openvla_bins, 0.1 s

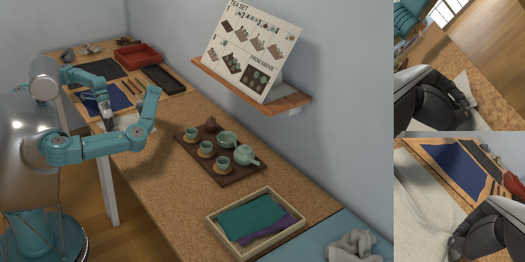R -273 -67 1914, -1 81 59, -54 -50 68, 0, tips 19 45 122, 17 56 126, 5 45 123. L -435 -12 1841, -1 82 58, -54 -49 68, 0, tips 17 -39 122, 21 -53 124, 4 -45 124. Base. Camera 1098, 1 -81 -59

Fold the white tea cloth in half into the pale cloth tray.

128 123 124 128 128 128 0 128 128 128 128 128 128 128 128 128 128 123 125 128 128 128 0 128 128 128 128 128 128 128 128 128 128 128 128
